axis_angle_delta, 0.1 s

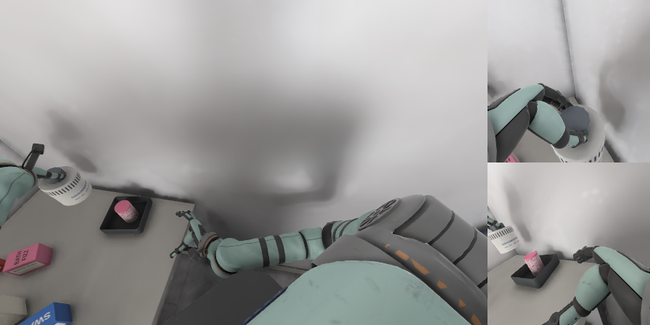R 375 4 884, 43 80 -42, 88 -47 0, 81, tips 12 -23 96, 18 101 96, 4 102 97. L 664 237 1014, 43 -38 -82, -65 -76 1, 39, tips 12 -13 105, 17 -65 105, 4 -65 105. Base. Camera 84 -43 1460, 55 -38 -75, -54 -84 3

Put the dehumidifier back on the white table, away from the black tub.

right position: 0.0 0.0 0.0; rotation: 0.96 -0.04 0.29 0.1; thumb: 0.0 0.0 0.0; index: 0.0 0.1 -0.1; middle: 0.0 0.0 0.1
left position: 3.7 2.5 -1.5; rotation: 0.14 -0.23 0.96 1.7; gripper: 2.5; thumb: 0.3 -3.2 -1.0; index: 0.0 2.1 -0.5; middle: 0.0 1.2 -0.3
base: 0.0 0.0 0.0
